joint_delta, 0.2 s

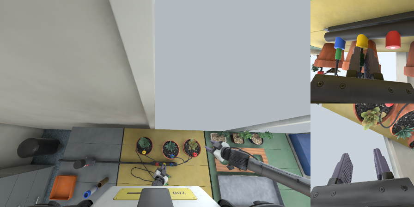R joints -39 81 -27 129 14 -29 34, 203 -357 301, 32 27 -91, -64 77 0, 44. L joints -36 -2 -43 73 -83 -23 68, 42 -65 82, 55 -32 -77, 53 85 3, 12. Torso joints 719. Base. Head 0 69. Camera 216 0 1022, 36 0 -93, 0 -100 0

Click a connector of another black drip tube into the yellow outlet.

L506499498489490500515488 B500500500
